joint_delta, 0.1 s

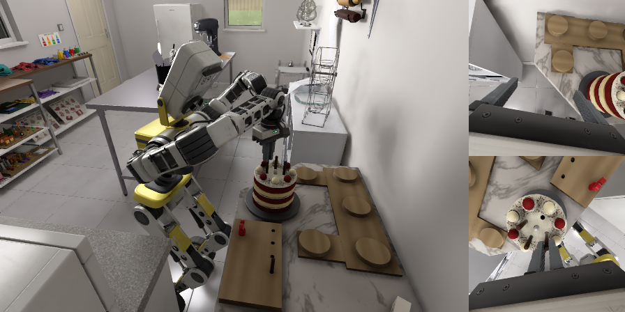R joints 124 13 -94 83 122 -98 -79, 405 -8 208, 0 0 -100, -50 -86 0, 10. L joints 151 67 -115 130 -80 88 64, 374 261 198, 50 4 -87, 9 -100 0, 110. Torso joints 310. Base. Camera 602 -732 676, -35 77 -53, 91 41 0

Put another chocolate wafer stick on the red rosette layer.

R490504497516491512507499 B500500500
